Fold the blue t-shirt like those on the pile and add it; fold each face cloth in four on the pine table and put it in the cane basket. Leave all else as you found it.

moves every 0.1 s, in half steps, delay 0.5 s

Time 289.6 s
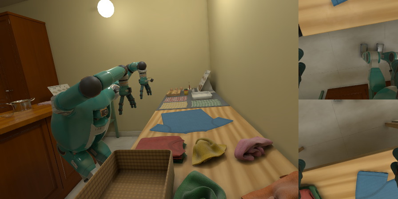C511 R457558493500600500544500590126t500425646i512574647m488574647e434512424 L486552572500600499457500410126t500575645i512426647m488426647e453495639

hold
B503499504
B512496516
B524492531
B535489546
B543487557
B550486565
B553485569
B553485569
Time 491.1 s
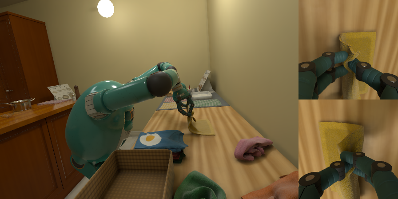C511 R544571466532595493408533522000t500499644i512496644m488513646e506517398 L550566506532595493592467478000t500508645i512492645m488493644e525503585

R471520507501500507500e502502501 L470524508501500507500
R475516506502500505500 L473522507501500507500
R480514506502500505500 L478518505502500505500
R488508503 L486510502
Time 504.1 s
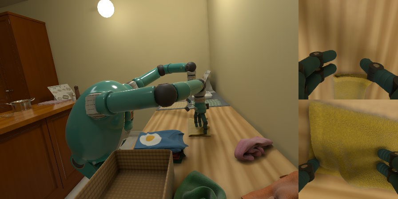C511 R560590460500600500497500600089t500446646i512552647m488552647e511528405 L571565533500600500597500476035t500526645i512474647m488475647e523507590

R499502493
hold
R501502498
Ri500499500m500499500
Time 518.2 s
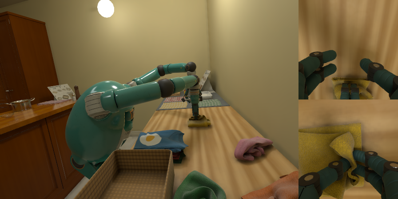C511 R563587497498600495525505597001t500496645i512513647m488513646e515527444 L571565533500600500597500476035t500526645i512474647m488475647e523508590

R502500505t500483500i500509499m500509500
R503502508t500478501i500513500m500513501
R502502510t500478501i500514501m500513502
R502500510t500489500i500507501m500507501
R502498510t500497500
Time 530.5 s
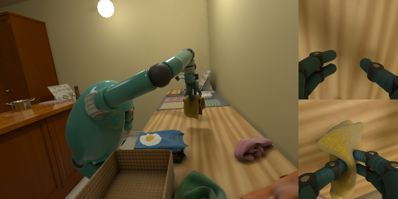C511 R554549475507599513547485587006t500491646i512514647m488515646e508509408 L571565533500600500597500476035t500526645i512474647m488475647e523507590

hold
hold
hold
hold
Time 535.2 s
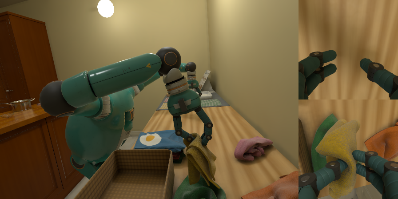C511 R526555356525597493594474478005t500492645i512514647m488515646e438513354 L571565533500600500597500476035t500526645i512474647m488475647e523507590

hold
hold
hold
hold
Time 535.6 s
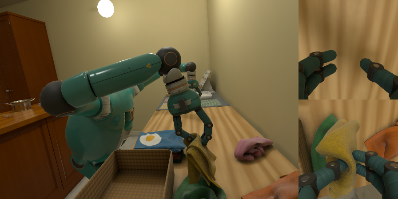C511 R526555356525597493594474478005t500492645i512514647m488515646e438513354 L571565533500600500597500476035t500526645i512474647m488475647e523507590

hold
R498500499
R496504500
R493506501
R490506502
R490506502
R490506502503500499500
R490506502
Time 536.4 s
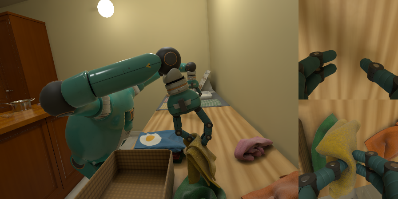C511 R526555356525597493594474478005t500492645i512514647m488515646e438513354 L571565533500600500597500476035t500526645i512474647m488475647e523507590

R491506500
R491506500
R490506502
R492506503
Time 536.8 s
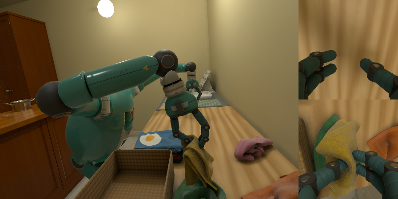C511 R523557356525597494594474478005t500492645i512514647m488515646e436513354 L571565533500600500597500476035t500526645i512474647m488475647e523507590

R492506503
R490506502
R490504502
R490504502
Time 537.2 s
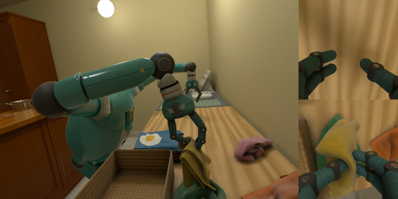C511 R521558357525597494594474478005t500492645i512514647m488515646e433513354 L571565533500600500597500476035t500526645i512474647m488475647e523507590

R490506502
R490506502
R490504502
R490504502
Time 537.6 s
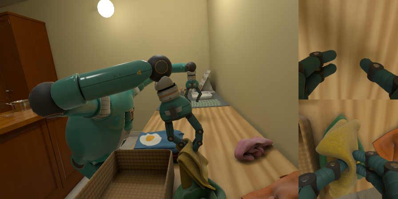C511 R519559357525597494594474478005t500492645i512514647m488515646e431513354 L571565533500600500597500476035t500526645i512474647m488475647e523507590

R490504502
R490504502
R488504501
R488504501
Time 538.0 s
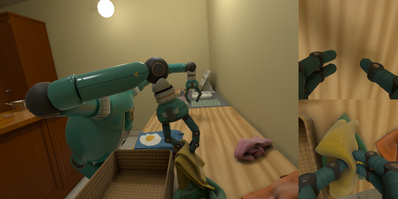C511 R517560358525597494594474478005t500492645i512514647m488515646e429513354 L571565533500600500597500476035t500526645i512474647m488475647e523507590

R489502504
R489502504
R490502502
R490502502
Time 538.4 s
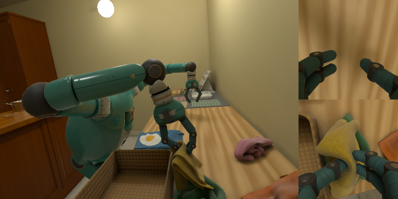C511 R515561358525597494594474478005t500492645i512514647m488515646e426513355 L571565533500600500597500476035t500526645i512474647m488475647e523507590

R490502502
R490502502
R488502501
R488502501
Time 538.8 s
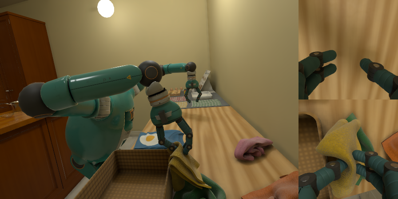C511 R513562359525597494594474478005t500492645i512514647m488515646e424513355 L571565533500600500597500476035t500526645i512474647m488475647e523507590

R489502504
R489504504
R488502501
R488502501
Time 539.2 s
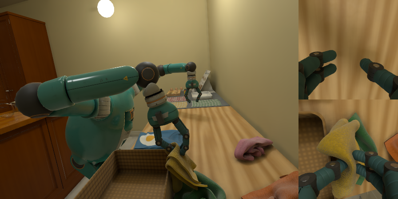C511 R510563359525597495594474478005t500492645i512514647m488515646e421512355 L571565533500600500597500476035t500526645i512474647m488475647e523507590

R490502502
R490502502
R488502501
R488502503
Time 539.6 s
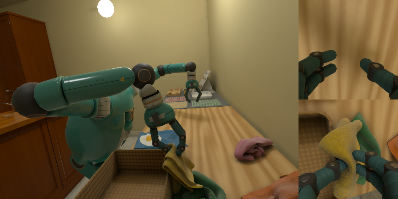C511 R508563360525597495594474478005t500492645i512514647m488515646e419512356 L571565533500600500597500476035t500526645i512474647m488475647e523507590

R489502504
R490502502
R490502502e489506500
R488502501
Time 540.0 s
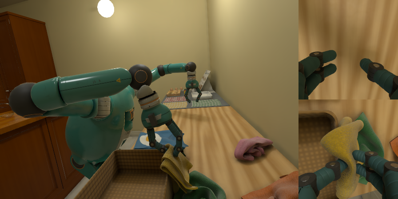C511 R505564360525597494594474478005t500492645i512514647m488515646e416512357 L571565533500600500597500476035t500526645i512474647m488475647e523507590

R490502502
R488504503
R488502503
R488502501
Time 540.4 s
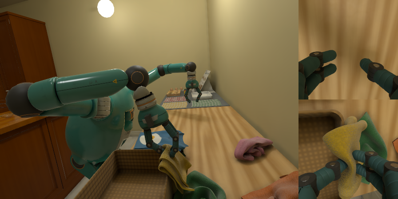C511 R503564361525597495594474478005t500492645i512514647m488515646e414512357 L571565533500600500597500476035t500526645i512474647m488475647e523507590

R490502502
R490502502
R490502502
R488504503
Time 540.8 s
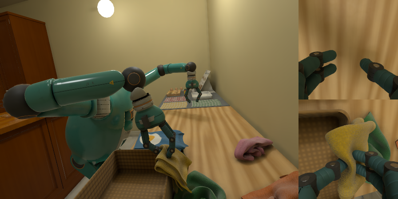C511 R501564362525597495594474478005t500492645i512514647m488515646e412512358 L571565533500600500597500476035t500526645i512474647m488475647e523507590

R488504503
R490502502
R490502502
R488502501
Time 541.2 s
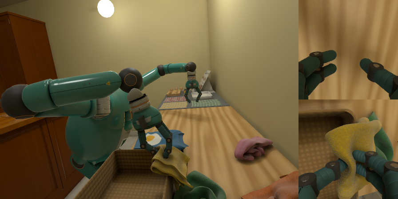C511 R499565362526597495594474478005t500492645i512514647m488515646e409512358 L571565533500600500597500476035t500526645i512474647m488475647e523507590

R488502503
R489504504
R490506502
R491506500
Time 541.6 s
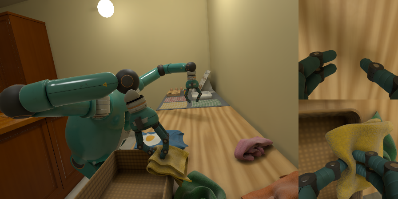C511 R496565363525597495594474478005t500492645i512514647m488515646e407512359 L571565533500600500597500476035t500526645i512474647m488475647e523507590

R492506503501500503500
R492506503
R492506503
R490506502
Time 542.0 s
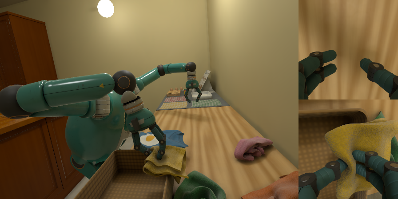C511 R493567363525597495594474478005t500492645i512514647m488515646e404512360 L571565533500600500597500476035t500526645i512474647m488475647e523507590

R491506500
R493506501
R493508501501500503500
R493510501
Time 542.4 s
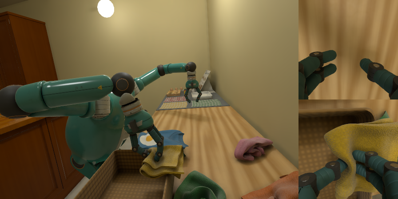C511 R492568364524597495594475478005t500492645i512514647m488515646e403512361 L571565533500600500597500476035t500526645i512474647m488475647e523507590

R496510500
R496510500499500502500
R495510502
R495510502501502503500
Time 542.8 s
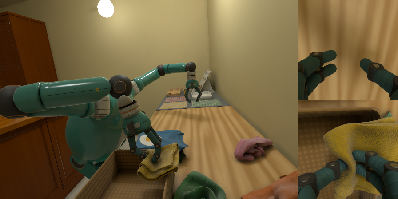C511 R490569364524597495594476478005t500492645i512514647m488515646e402512362 L571565533500600500597500476035t500526645i512474647m488475647e523507590

R496510500
R496510500
R495510502
R495510502501500503500
